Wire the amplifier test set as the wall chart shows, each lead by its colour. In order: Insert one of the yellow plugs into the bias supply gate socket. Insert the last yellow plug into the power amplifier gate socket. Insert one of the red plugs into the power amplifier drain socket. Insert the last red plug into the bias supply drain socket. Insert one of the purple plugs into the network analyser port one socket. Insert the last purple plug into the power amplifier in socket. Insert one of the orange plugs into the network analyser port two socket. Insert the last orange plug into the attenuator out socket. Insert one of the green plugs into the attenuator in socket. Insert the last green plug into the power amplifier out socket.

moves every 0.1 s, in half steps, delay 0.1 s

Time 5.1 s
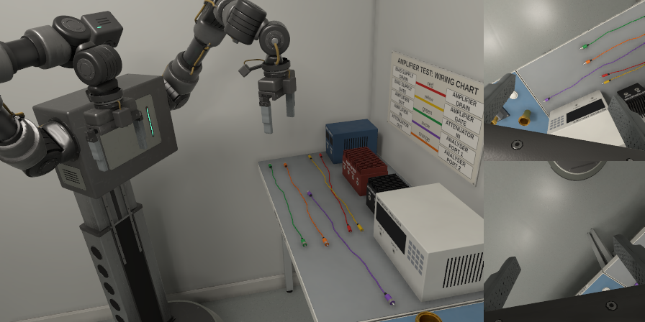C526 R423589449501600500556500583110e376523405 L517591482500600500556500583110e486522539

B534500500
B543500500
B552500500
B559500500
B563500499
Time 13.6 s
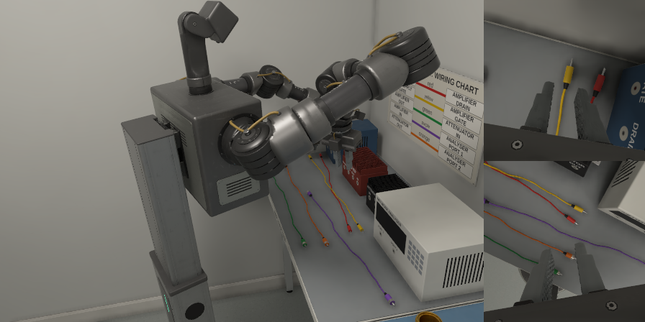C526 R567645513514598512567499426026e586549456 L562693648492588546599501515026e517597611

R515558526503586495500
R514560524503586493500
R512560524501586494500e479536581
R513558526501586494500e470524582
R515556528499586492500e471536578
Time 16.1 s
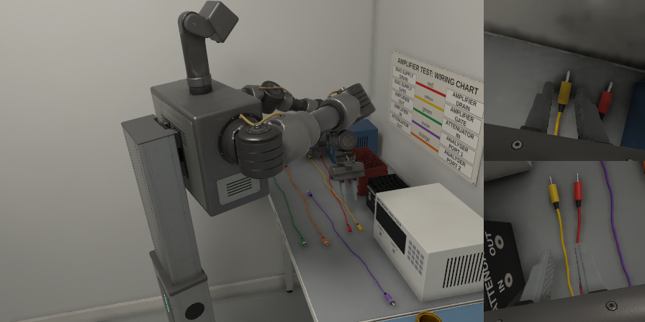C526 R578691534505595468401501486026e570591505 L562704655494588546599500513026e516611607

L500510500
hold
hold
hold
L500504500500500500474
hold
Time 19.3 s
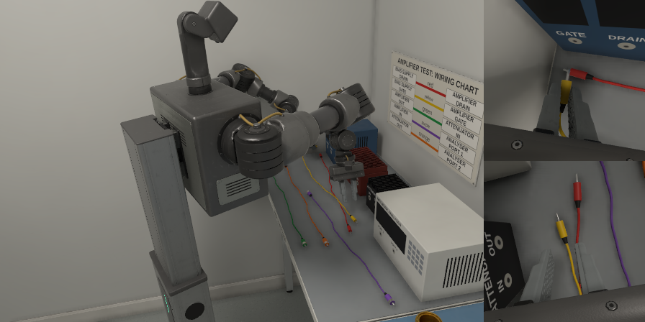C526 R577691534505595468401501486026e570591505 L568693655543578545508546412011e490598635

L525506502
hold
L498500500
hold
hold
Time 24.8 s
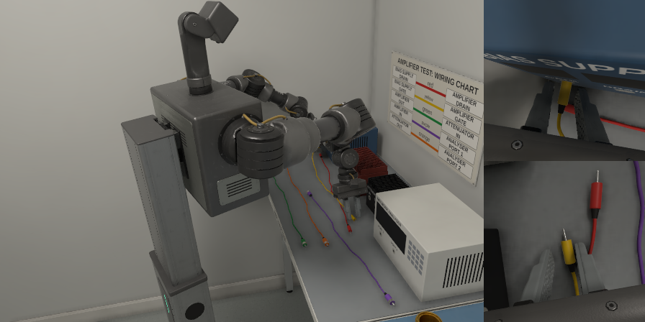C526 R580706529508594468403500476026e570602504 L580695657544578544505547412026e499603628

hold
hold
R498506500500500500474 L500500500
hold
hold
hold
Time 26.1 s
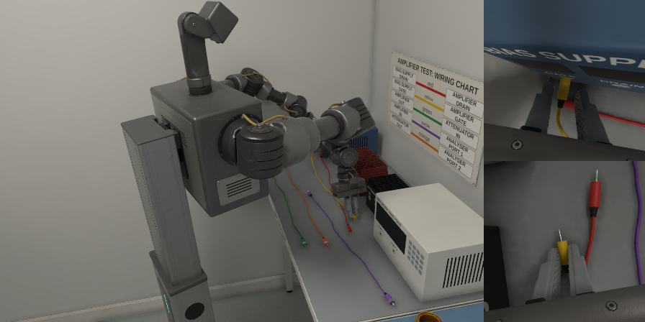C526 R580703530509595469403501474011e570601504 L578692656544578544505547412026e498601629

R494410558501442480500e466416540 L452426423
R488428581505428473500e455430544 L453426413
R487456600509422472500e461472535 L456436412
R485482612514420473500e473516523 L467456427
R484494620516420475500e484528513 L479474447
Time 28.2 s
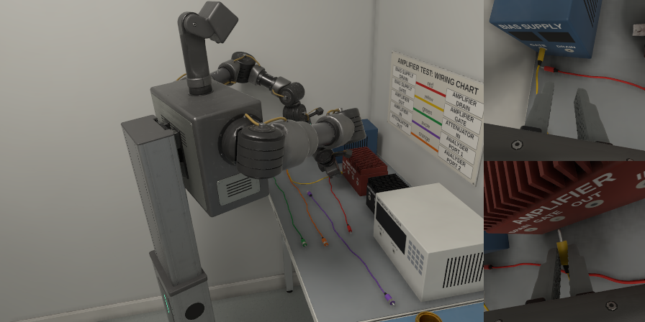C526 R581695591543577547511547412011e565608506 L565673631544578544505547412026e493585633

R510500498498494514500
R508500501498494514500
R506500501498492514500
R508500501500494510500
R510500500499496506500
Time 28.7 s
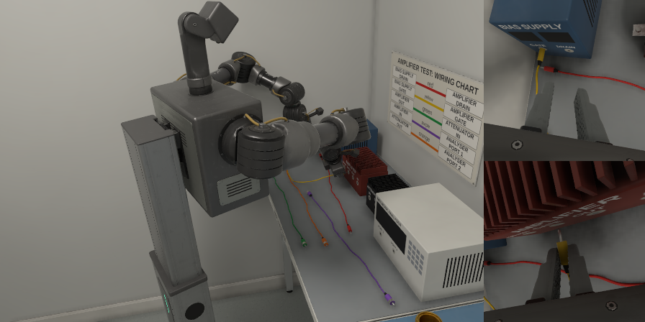C526 R583695591531582548510547412011e568607504 L565673631544578544505547412026e493585633

R510500500
R510498500500500502500
R512498500
R514500500
R516500497
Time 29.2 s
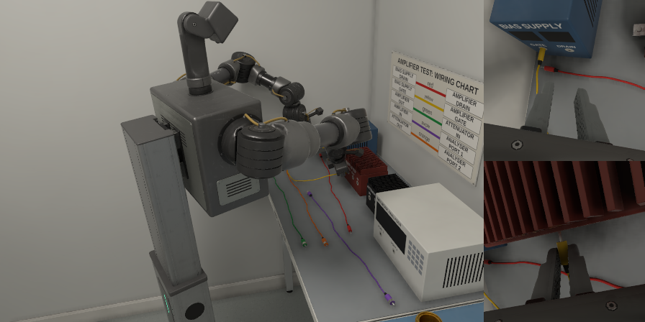C526 R585695592526584548510547412011e569607503 L565673631544578544505547412026e492585633

R516500499
R516500499
R518500499
R522500500
R526500500
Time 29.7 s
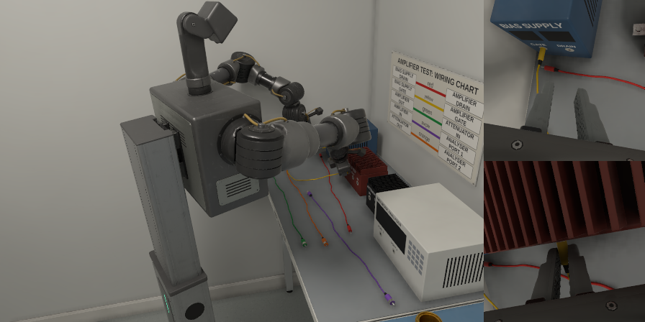C526 R586695592526584548510547412011e569608503 L564673631544578544505547412026e492585633

R526500500
R526500500
R533500500
R537500502
R539500501
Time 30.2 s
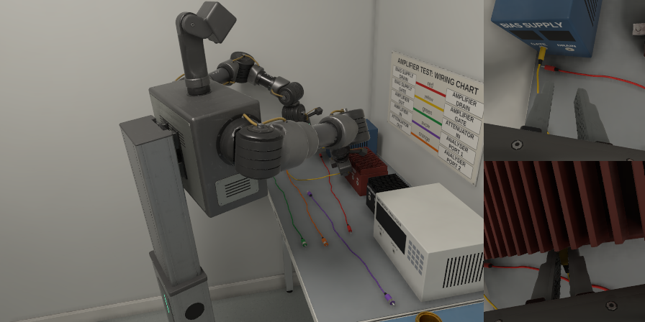C526 R587695592525584548511547412011e568608504 L564672630544578544505547412026e492585633

R506502499502502498500
hold
hold
R508502499500502498500
hold
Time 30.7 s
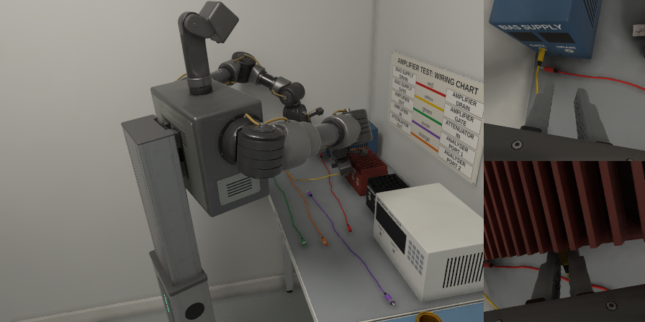C526 R588695592524584549511548413011e569608503 L565673631544578544505547412026e493585633

R508502499
R506500497499502496500 L502502502
R499500496
R497500494500502498500
L500498498
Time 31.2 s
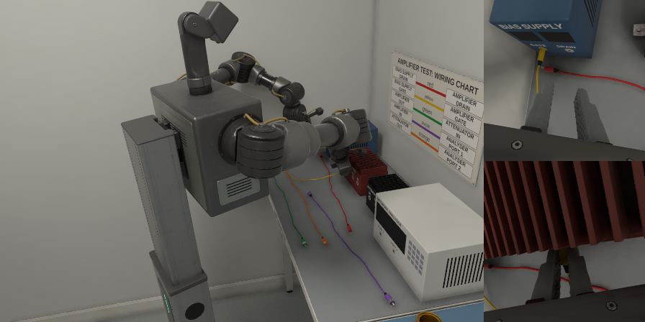C526 R588695592526584548511547412011e569608503 L565673631544578544505547412026e492585633

hold
hold
R500498498500500500500
hold
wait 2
R500500500500500500500
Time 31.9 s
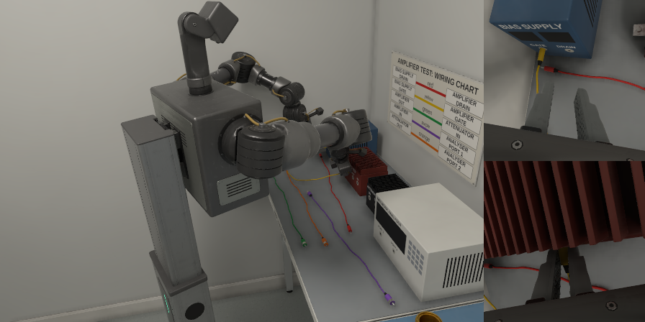C526 R588695592526583549511547413011e569608503 L565673631544578544505547412026e493585633

hold
hold
hold
R500500498500500500515
hold
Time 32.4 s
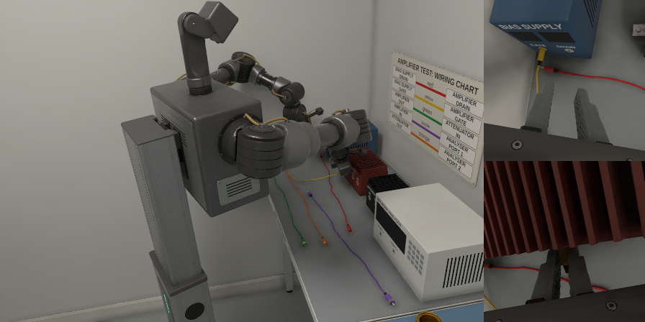C526 R588695592526583549511547413011e569608503 L565673631544578544505547412026e493585633

hold
hold
hold
hold
R500498500
hold
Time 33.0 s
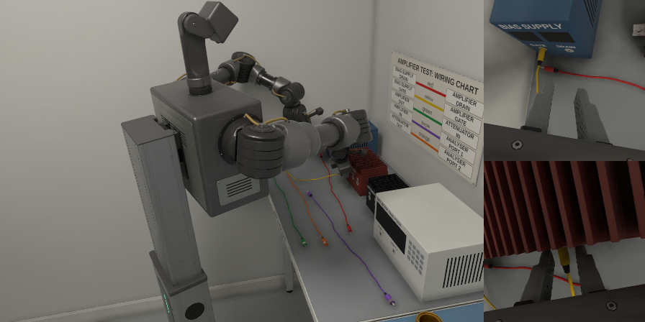C526 R588695592526583549511547413026e569608503 L565673631544578544505547412026e493585633

R497494496
R489476482498504498500
R481458463498506498500 L501500494500502500500
R478452443498512498500 L501502469496512501500
R479462423494520499500 L502508441492524499500
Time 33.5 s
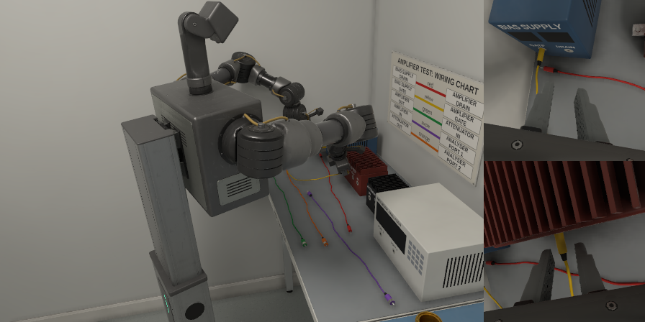C526 R585689587528584547509546412026e572604500 L565673630545578543503547412026e493585633

R474476397489530498500 L507512410488538500500
R469488379487536498500e518484477 L507516389486550502500
R463494370487538498500e511490484 L509518377484556503500
R463496368486540498500e501472504 L511518372485556505500
R463496366486542498500e486448525 L510516370483556507500
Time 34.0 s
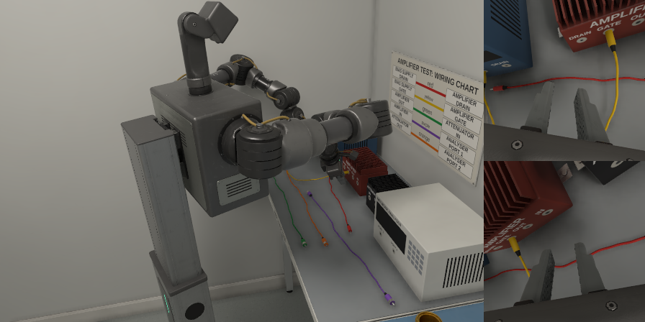C526 R577685559540586530484539409026e579598492 L567677605555583515468537412026e491588635

R463496366484542499500 L510516370485556509500
R468496363484542501500e467414542 L508516371485556509500
R474498360484542503500e470412536 L508516371486556511500
R487494356482544503500e475426522 L509516373488554512500
R489496356483544505500e499464496 L508518371490554512500
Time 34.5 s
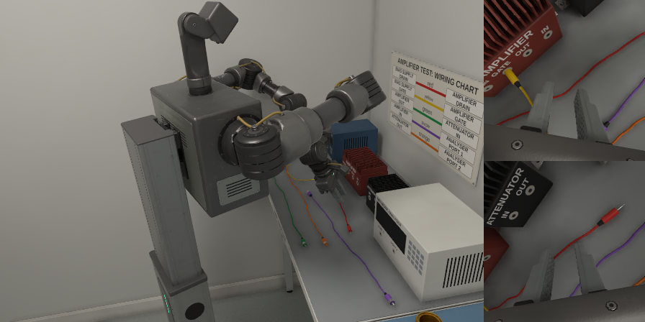C526 R569684525546589504453529417026e575582499 L569681572546586479428522435026e499592629

R500496358485544505500e516480477 L510518370490554514500
R506496357485544507500e535492453 L511518372490554514500
R514496358485542507500e546496435 L509520373493554515500
R521496360485542509500e556496413 L505522377496552515500
R527496361487540508500e558490399 L505522388496548515500
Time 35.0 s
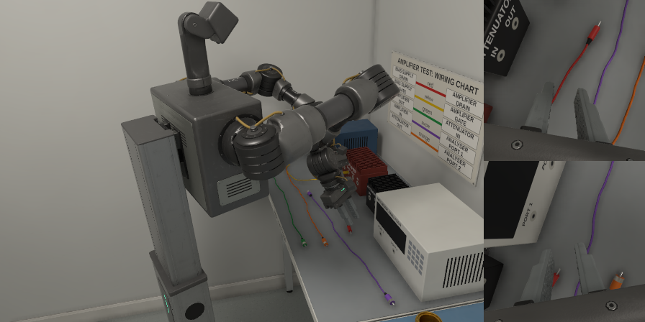C526 R570682490538590477424516437026e580577491 L571686539518588456403508475026e517595611

R529496361489540508500 L504524406498542513500
R527494363490540510500 L503528437499530508500
R522492368490540510500e544498356 L502526463501516504500
R514492380490536510500e532500365 L500518488500506502500
R506494395492532510500e517496385
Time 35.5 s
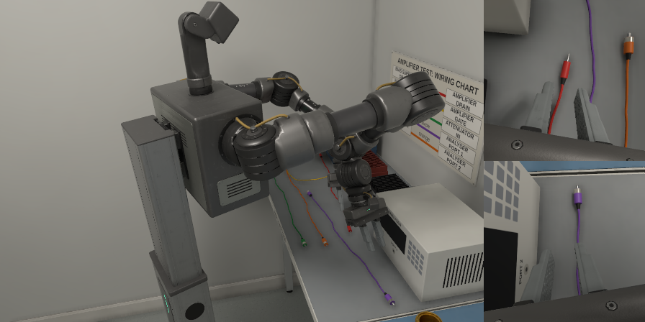C526 R577681455519589459406505466026e593575460 L572693521498588453400500503026e529599588

R502504429495522507500
R496514456496514503500
R497512480
hold
hold
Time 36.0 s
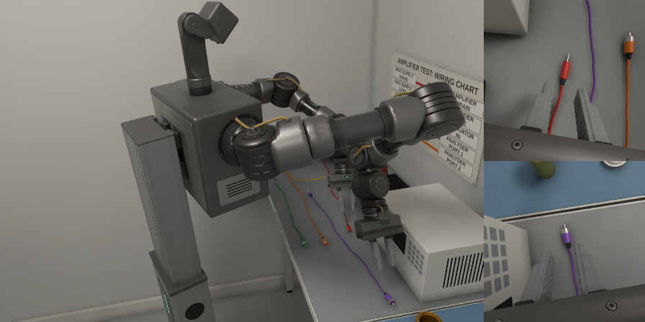C526 R577683441509588454402500480026e596576442 L572693521498588453400500503026e529599587

hold
L499502496
L499516484
L497534472
L496548464
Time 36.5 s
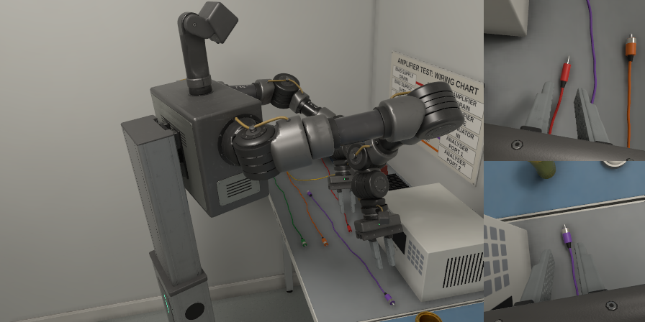C526 R577683441509588454402500480026e596576442 L572695519498588453400500503026e529600586

L498550464
L498544474500502498500
L500532490
L500518500
L500506502500498500474
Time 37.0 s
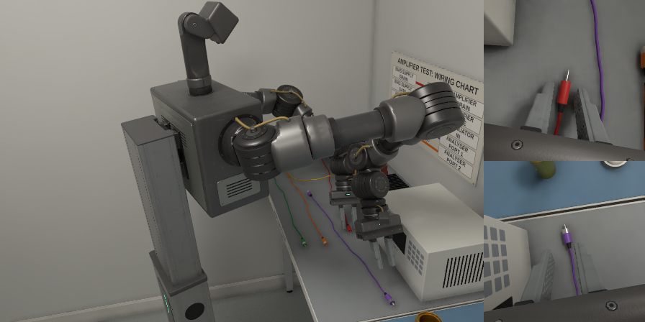C526 R577683441509588454402500480026e596576442 L572705513499588453400500504026e530609578

hold
hold
hold
L500498500
L501478504
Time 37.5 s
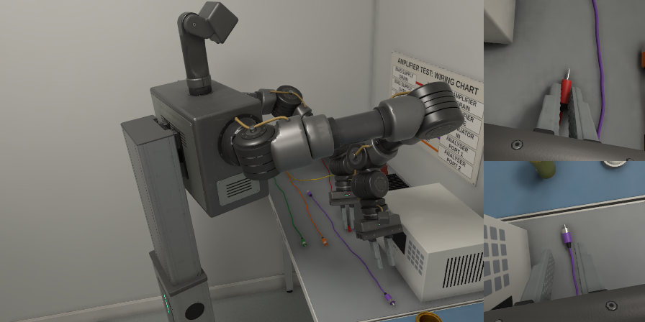C526 R577683441510588454402500480026e596577443 L572705513499588453400500503011e530609578

L498454502500496500500
L491446485500488500500
L485454460498478500500
L480458432500468500500
L479458414500460500500
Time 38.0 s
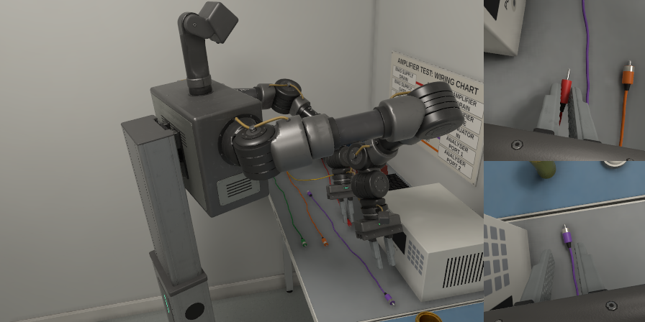C526 R577683442509588454402500480026e596576442 L570695509504588453400500492011e530604582

L480466420500464500500
L483476446498470500500
L492484499498474500500
L498486549500470500500
L504488597500462500500
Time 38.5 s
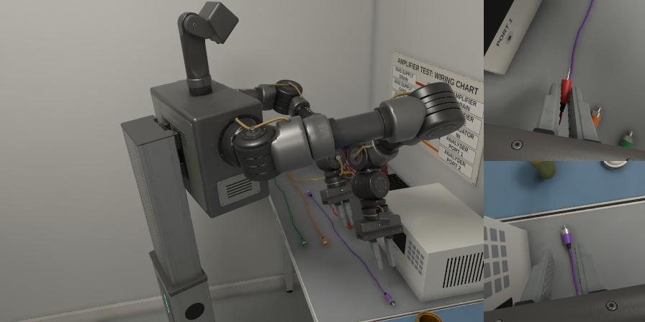C526 R577683441509588454402500480026e596576442 L566688497517588456407500463011e531604579

L505490621500454500500e464488596
L507494635500450500500
L505498637500448500500
L506500639500448502500
L505502637500448502500
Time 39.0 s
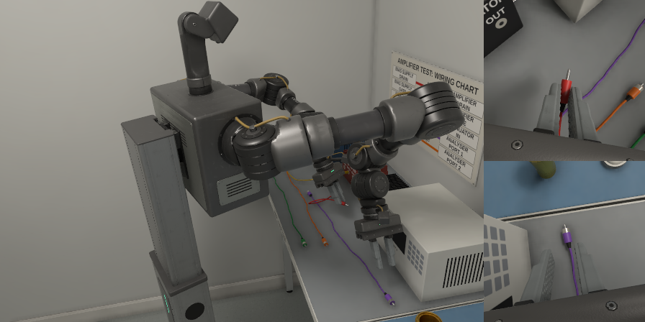C526 R577683441509588454402500480026e596576443 L568687529534588467430500428011e521602602

L508502639500448500500
L505502637500450500500e444492566
L506500639502450500500e447490558
L507500637502450500500e450490551
L508502639500448500500e451494545
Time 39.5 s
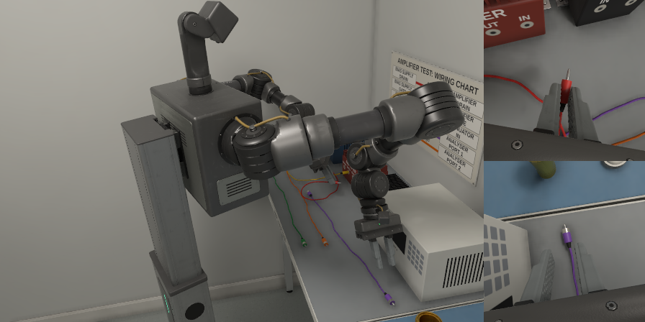C526 R577683441509588454402500480026e596576443 L569687564545588485469500405011e507601621

L507502637500450500500
L510508628500454500500
L515516613502462500500
L527528585502474500500
L536536555500486500500
